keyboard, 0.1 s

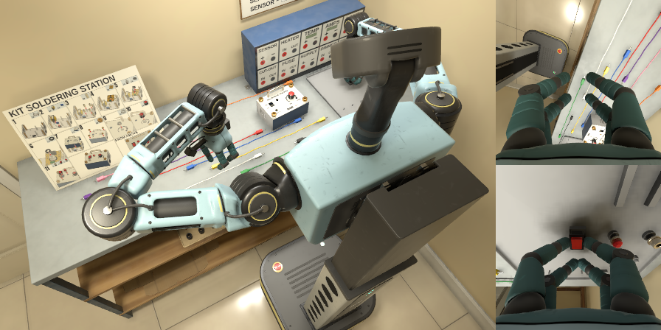R 379 930 998, 13 96 -24, 89 0 46, 16, tips 19 -18 131, 19 14 131, -19 6 131, -19 -7 131. L -117 742 506, 0 100 0, -72 0 70, 21, tips 18 18 131, 19 -19 131, -19 -19 131, -19 19 131. Base. Camera 963, -4 84 54, 100 5 0

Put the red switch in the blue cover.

R> x15
